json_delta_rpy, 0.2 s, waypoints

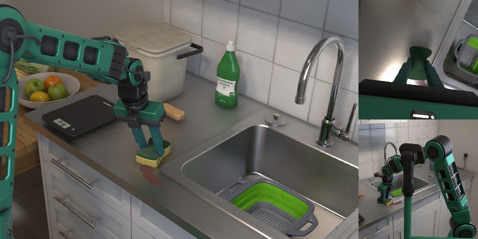R 569 432 24, 23 18 -95, 87 -47 12, 41. Camera 592 -807 840, 3 86 -50, 100 -2 3

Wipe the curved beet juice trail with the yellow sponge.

{"arm": {"position": {"x": -11.1, "y": -16.9, "z": -2.9}, "rotation": {"roll": -0.4, "pitch": 0.4, "yaw": 8.0}, "grip": 0.30}}
